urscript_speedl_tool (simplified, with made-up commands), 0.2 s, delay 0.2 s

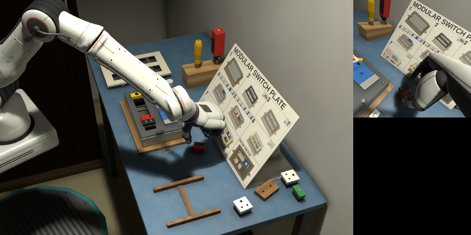R 69 1075 1099, -9 98 16, 84 -1 54, 38, tips 21 25 177, 21 108 178, 9 62 106, -14 57 94, -30 55 84. Base. Camera 1155, 0 67 74, 100 1 0

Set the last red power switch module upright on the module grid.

speedl(in_tool([-0.014, -0.005, 0.008, -0.48, 0.68, 1.09]), a=5)
rq_move(184)
set_thumb([0.000, 0.000, 0.000])
set_index([0.000, 0.000, 0.000])
set_middle([0.000, 0.000, 0.000])
set_ring([0.000, 0.000, 0.000])
set_little([0.000, 0.000, 0.000])
set_base([0.000, 0.000, 0.00])
